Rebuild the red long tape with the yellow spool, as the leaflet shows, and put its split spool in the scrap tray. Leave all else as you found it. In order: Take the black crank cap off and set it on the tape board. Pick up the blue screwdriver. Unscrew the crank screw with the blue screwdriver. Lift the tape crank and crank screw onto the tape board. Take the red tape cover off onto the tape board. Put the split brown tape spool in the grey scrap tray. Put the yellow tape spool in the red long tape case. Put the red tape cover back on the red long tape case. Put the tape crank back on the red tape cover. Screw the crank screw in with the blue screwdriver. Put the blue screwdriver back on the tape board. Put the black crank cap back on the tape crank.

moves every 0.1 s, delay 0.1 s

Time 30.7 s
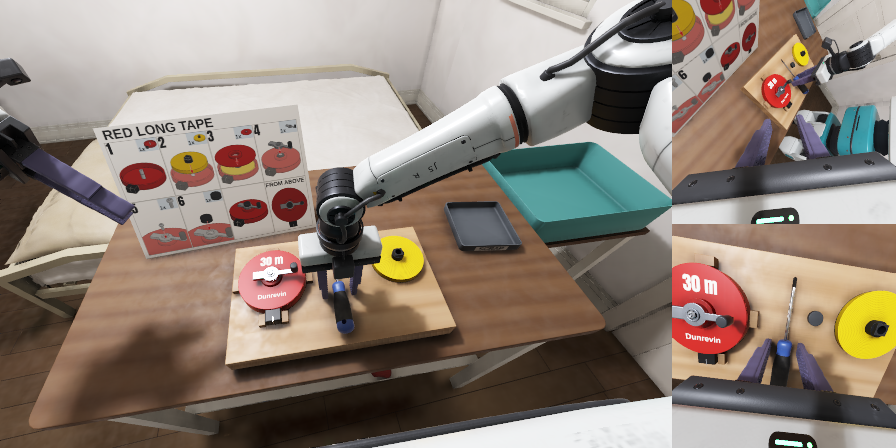C550 R504632313500600500599500515047e566524309 L423580319569571485561432461047e379554257 E492550

R500500500500501500460
R500500500500500500460
hold
R500500500500500500463
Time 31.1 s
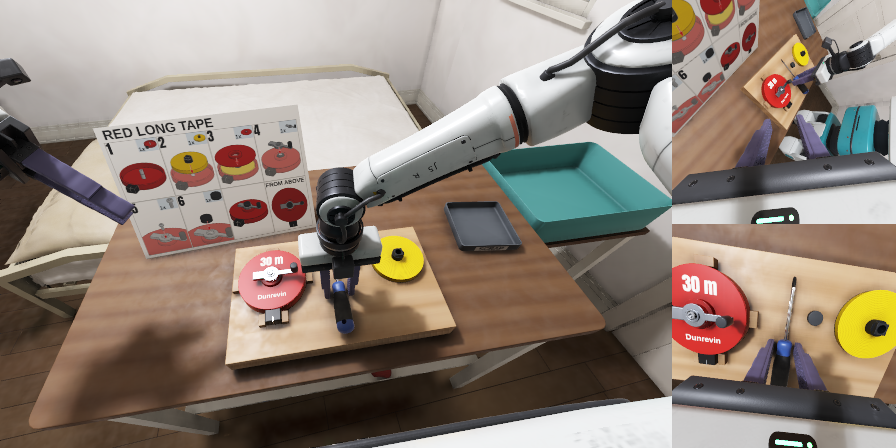C550 R504632313500600500599500515027e566524309 L423580319569571485561432461047e379554257 E492550

hold
R500498500
R500493500
R500485500
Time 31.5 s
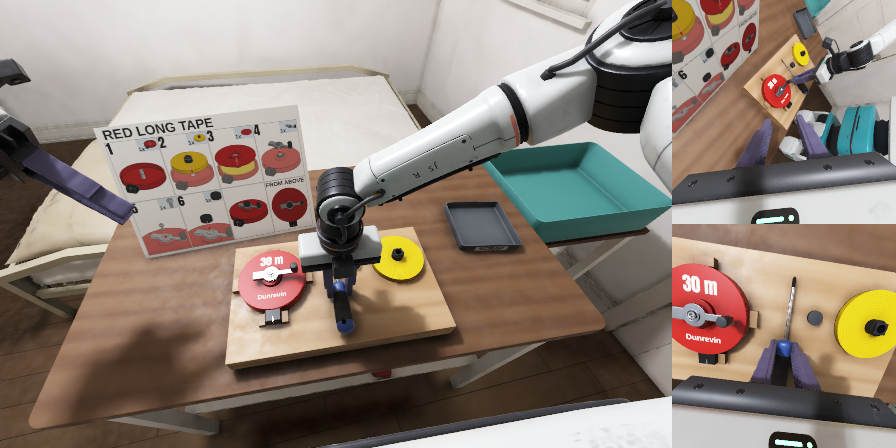C550 R504631313500600500599500515027e567523309 L423580319569571485561432461047e379554257 E492550

R500477500e504483496
R500472500499501500500
R498470500498504500500
R497473500497508501500
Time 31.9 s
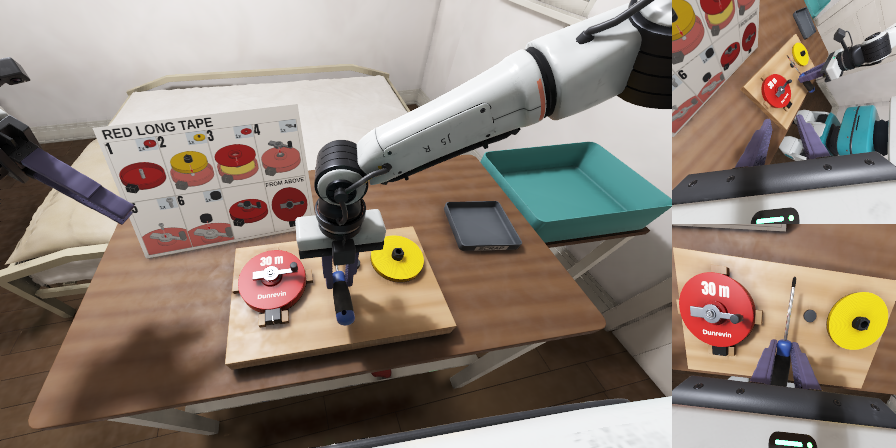C550 R503619313500600498599500512027e569516307 L423580319569571485561432461047e379554257 E492550

R495478501496512502500
R493481502495515502500
R492482503494516502500
R492485503494517502500
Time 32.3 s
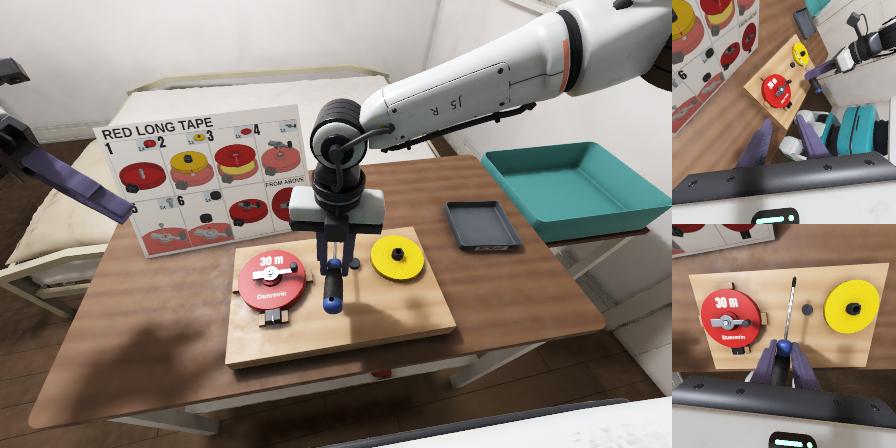C550 R501610314496600491599504490027e572514307 L423580319569571485561432461047e379554257 E492550

R492487503494517503500
R492489502495516504500
R491491503496516505500e505498499
R491492504496517505500e507497498
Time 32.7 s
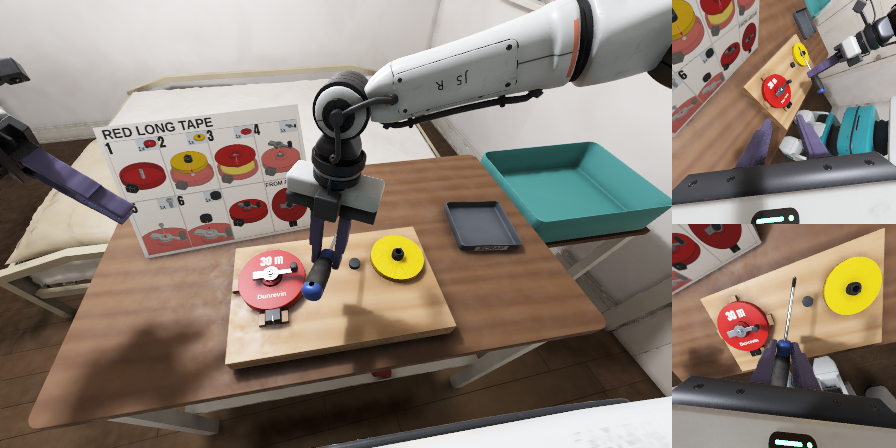C550 R497605315487598486593507464027e574514306 L423580319569571485561432461047e379554257 E492550

R491494503496517505500
R491495503496517506500
R491494504496517506500
R491494504496516506500
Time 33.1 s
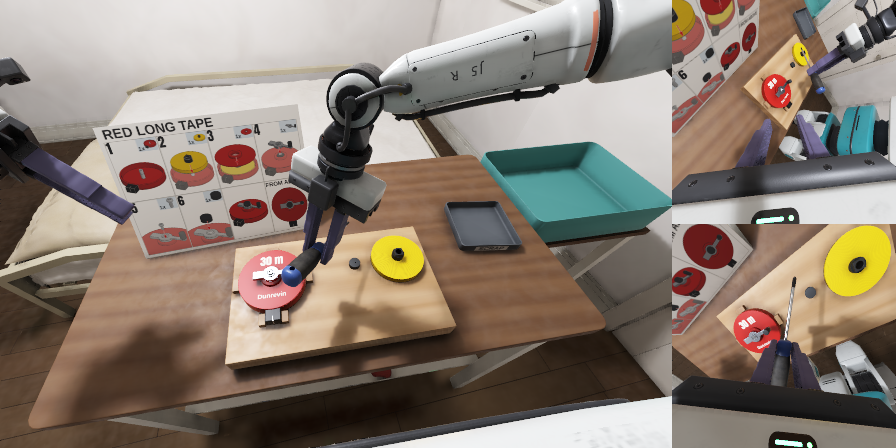C550 R492602317473595485577512438027e578514306 L423580319569571485561432461047e379554257 E492550

R491495504497516505500
R491494504497517505500
R491494504496517506500
R491494505496517506500
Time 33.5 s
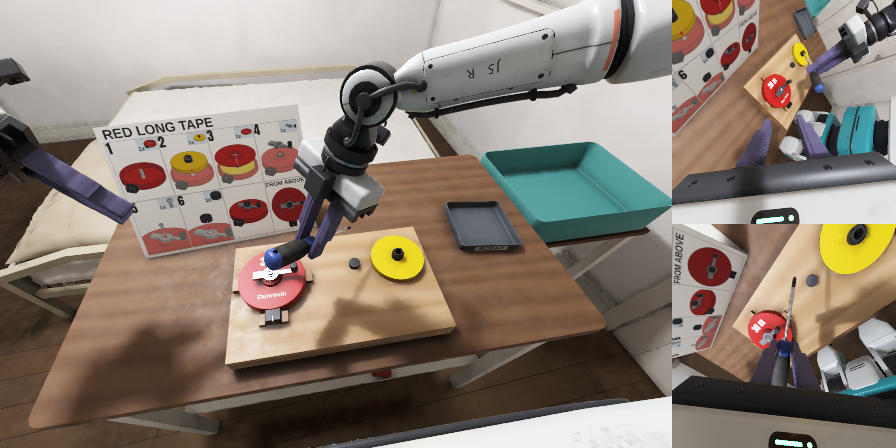C550 R488600319462592488557513419027e581514305 L423580319569571485561432461047e379554257 E492550

R492495505497517506500e505494497
R491496505498516506500
R491498506499516506500
R492499507500517506500
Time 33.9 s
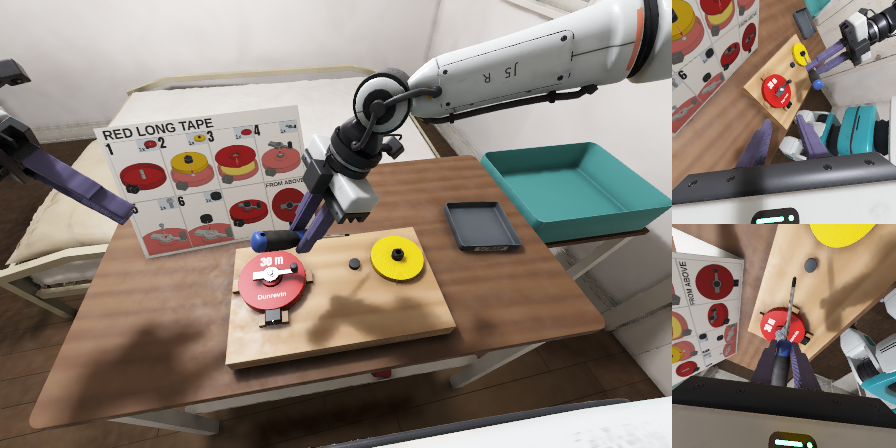C550 R484599321451587497533515407027e583512304 L423581319569571485561432461047e379554257 E492550

R492499506501517507500
R492499506502517507500 L503500501
R492500507502517506500e489480494 L509499503
R493500507501516506500e487483495 L518499507
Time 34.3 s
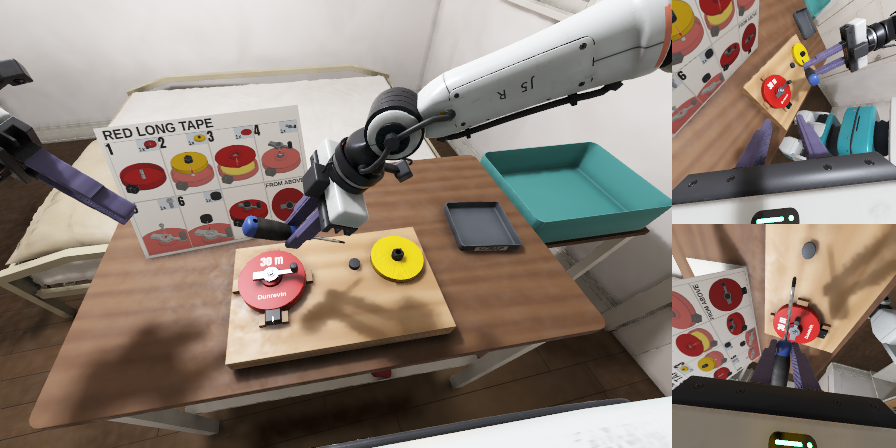C550 R481599325444582513506520402027e581504301 L426580320569571485561432461047e380554258 E492550

R494500506500516506500e489488497 L530498511
R494500505500516506500e498503502 L539498514
R493500506501516506500e508522508 L546497516501499500500
R493499508501517506500 L549497517
